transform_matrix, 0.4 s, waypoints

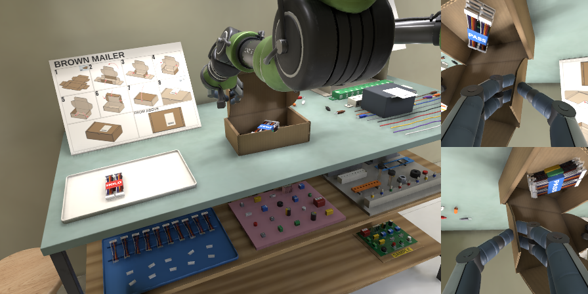R 567 -54 147, 61 38 -70, -45 89 9, 0, tips 0 -8 144, 12 8 147, -12 8 145. L 577 158 146, 57 -43 -70, 52 85 -9, 0, tips 0 11 145, 12 -6 147, -12 -4 145. Base. Camera -229 453 443, 84 -27 -47, -34 -94 -8
right matrix: -0.653 -0.452 0.607 0.567 -0.262 0.888 0.379 -0.054 -0.710 0.089 -0.698 0.147; gripper: 0.000; thumb: 0.000 -0.008 0.144; index: 0.012 0.008 0.147; middle: -0.012 0.008 0.145
left matrix: -0.636 0.519 0.571 0.577 0.310 0.850 -0.427 0.158 -0.707 -0.094 -0.701 0.146; gripper: 0.000; thumb: 0.000 0.011 0.145; index: 0.012 -0.006 0.147; middle: -0.012 -0.004 0.145
base: 0.000 0.000 0.000

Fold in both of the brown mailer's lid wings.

right matrix: -0.593 -0.360 0.720 0.557 -0.153 0.929 0.338 -0.035 -0.790 0.091 -0.606 0.139; thumb: 0.000 0.000 0.141; index: 0.012 -0.003 0.141; middle: -0.012 0.007 0.144
left matrix: -0.579 0.430 0.693 0.565 0.195 0.898 -0.395 0.143 -0.792 -0.094 -0.604 0.139; thumb: 0.000 0.003 0.141; index: 0.012 0.004 0.141; middle: -0.012 -0.001 0.143
